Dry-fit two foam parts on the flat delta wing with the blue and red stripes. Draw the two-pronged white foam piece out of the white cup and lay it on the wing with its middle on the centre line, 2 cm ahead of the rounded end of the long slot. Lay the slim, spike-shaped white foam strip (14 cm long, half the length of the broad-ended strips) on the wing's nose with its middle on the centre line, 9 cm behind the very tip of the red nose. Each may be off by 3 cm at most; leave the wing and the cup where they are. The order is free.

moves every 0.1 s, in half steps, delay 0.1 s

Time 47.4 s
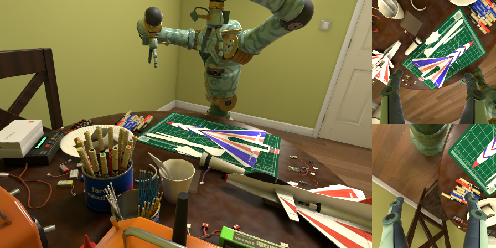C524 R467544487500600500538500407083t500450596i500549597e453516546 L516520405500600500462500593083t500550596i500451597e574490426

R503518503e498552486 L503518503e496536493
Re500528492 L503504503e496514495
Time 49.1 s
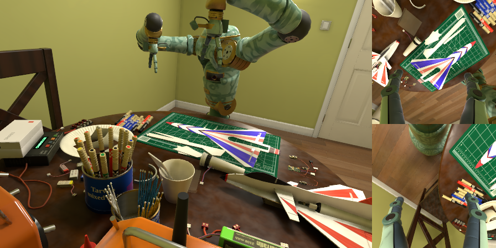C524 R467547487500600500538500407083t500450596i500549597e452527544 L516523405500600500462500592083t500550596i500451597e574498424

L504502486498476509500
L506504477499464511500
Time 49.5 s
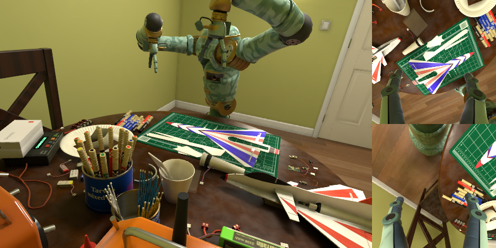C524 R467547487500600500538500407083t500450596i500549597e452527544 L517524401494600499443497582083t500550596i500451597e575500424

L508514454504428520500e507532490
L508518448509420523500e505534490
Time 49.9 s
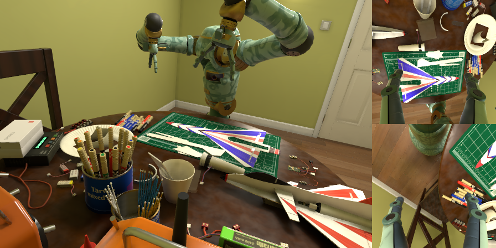C524 R467547487500600500538500407083t500450596i500549597e452527544 L517528389478598497409481537083t500550596i500451597e577507422

L499534440518400526500e496546487
L498536440522400527500e492546488
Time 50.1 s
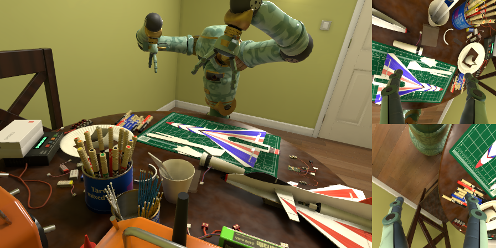C524 R467547487500600500538500407083t500450596i500549597e452527544 L517532382471595494404471499083t500550596i500451597e578511421

L492538442524400526500e481544483
L484538444526400526500e477542484
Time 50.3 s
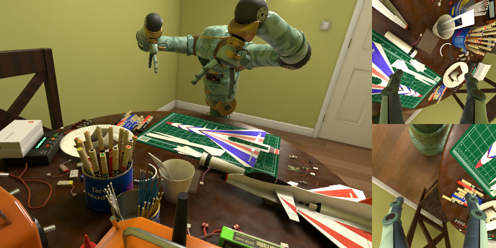C524 R467547487500600500538500407083t500450596i500549597e452527544 L516535377466593491411464470083t500550596i500451597e577516419

L479538448529402527500e470538482
L476534451529406527500
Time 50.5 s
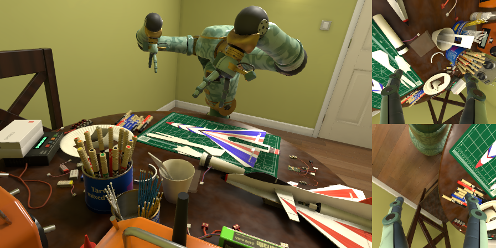C524 R467547487500600500538500407083t500450596i500549597e452527544 L514541368460590485441462429083t500550596i500451597e575520418

L471528456527410528500
Re499500498 L468524461524416526500e461524488
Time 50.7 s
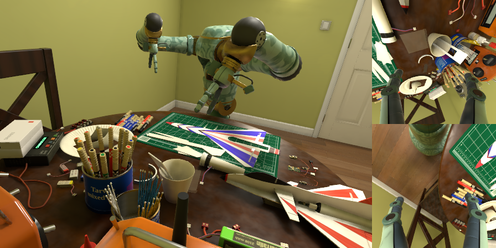C524 R467547487500600500538500407083t500450596i500549597e452527544 L510544362457588480473466410083t500550596i500451597e571524416

L467518464522424525500e461518488
L466508468520430526500e459514489
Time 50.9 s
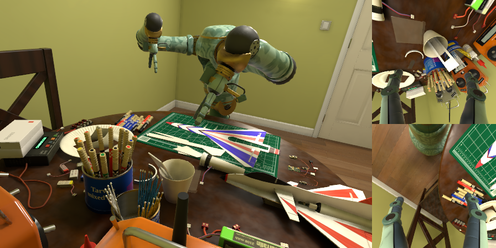C524 R467547487500600500538500407083t500450596i500549597e452527544 L507547358455586474506474404083t500550596i500451597e567527415

L468504474517438524500e462510492
L469498478512446521500e465504493
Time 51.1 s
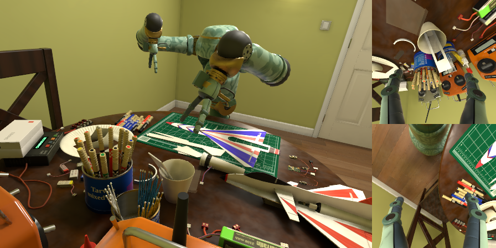C524 R467548487500600500538500407083t500450596i500549597e452528544 L503548354455584469532483407083t500550596i500451597e563528414

L474496482510454520500e467500493
L480494487509462516500e474498497
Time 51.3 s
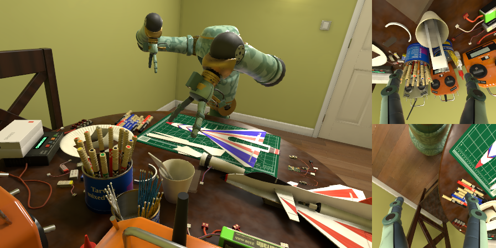C524 R467547487500600500538500407083t500450596i500549597e452528544 L499548351455582464551490414083t500550596i500451597e560528414

L485492490506470513500
L488492495503480512500
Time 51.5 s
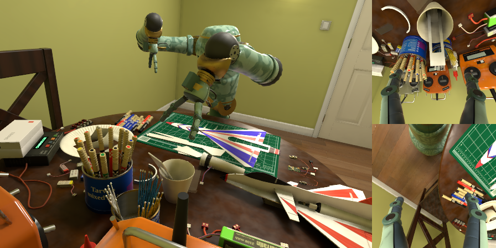C524 R467547487500600500538500407083t500450596i500549597e452527544 L497548350455580460562496422083t500550596i500451597e557528413

L495496497502490506500
L498496501501496502500
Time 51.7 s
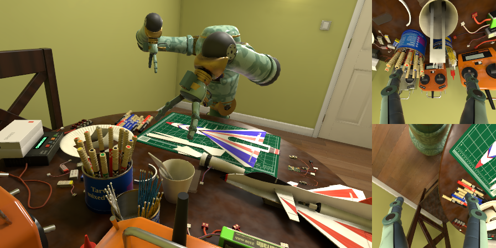C524 R467547487500600500538500407083t500450596i500549597e452528544 L496547349455579459567499426083t500550596i500451597e556528413

hold
hold
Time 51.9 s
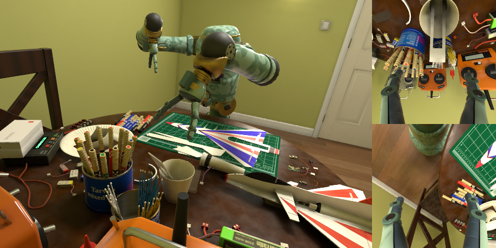C524 R467547487500600500538500407083t500450596i500549597e452528544 L495547348455579458568500427083t500550596i500451597e555528413

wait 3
L504496507
hold
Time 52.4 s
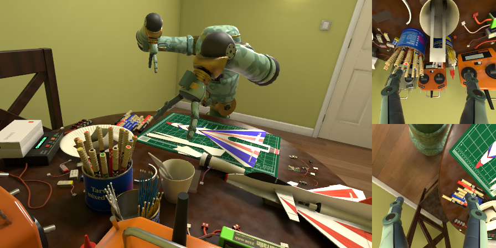C524 R467547487500600500538500407083t500450596i500549597e452528544 L495547348455579458568500427083t500550596i500451597e555528413

hold
hold
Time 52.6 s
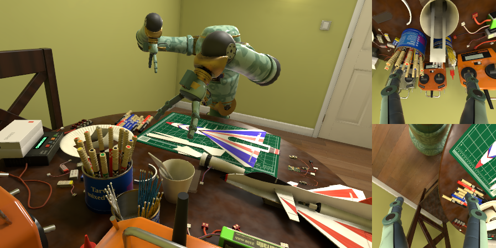C524 R467547487500600500538500407083t500450596i500549597e452528544 L496547349455579458568500427083t500550596i500451597e556528413

L501506502t500494500i500509499
L500514500t500488496i500512496
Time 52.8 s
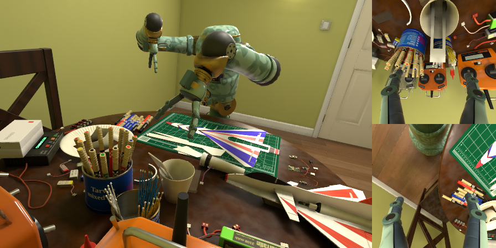C524 R467547487500600500538500407083t500450596i500549597e452528544 L496547349455579458568500427083t500550596i500451597e556528413

L499524496t500488495i500511494
L496532493t500490492i500512490
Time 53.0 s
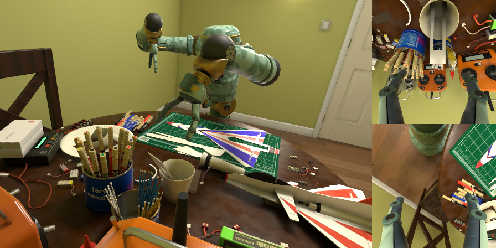C524 R467547487500600500538500407083t500450596i500549597e452528544 L496549349455579458568500427073t500543596i500459596e556528413

L496536493t500494493i500504495
L498536492t500496494i500504495
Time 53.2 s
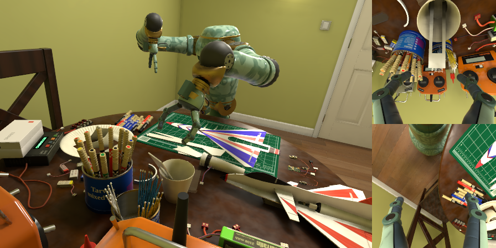C524 R467547487500600500538500407083t500450596i500549597e452528544 L495551348455579458568500427062t500537593i500464593e555529413

L499526496t500497496i500502497
L498516499t500496501i500505499
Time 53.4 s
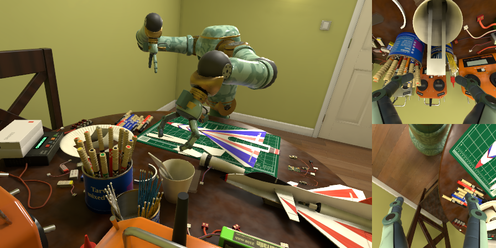C524 R467547487500600500538500407083t500450596i500549597e452528544 L495557346455579458568500427053t500532587i500469588e554531413

L500508500t500489500i500518495
Lt500499499i500501500
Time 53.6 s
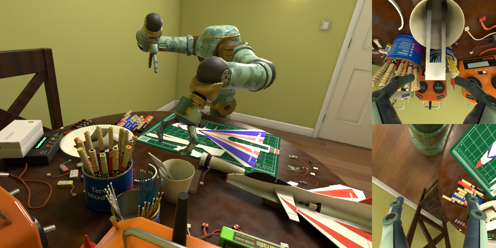C524 R467547487500600500538500407083t500450596i500549597e452528544 L494559346455579458568500427048t500531586i500471587e553531413

Lt500496499i500508497
Lt500505499i500491501
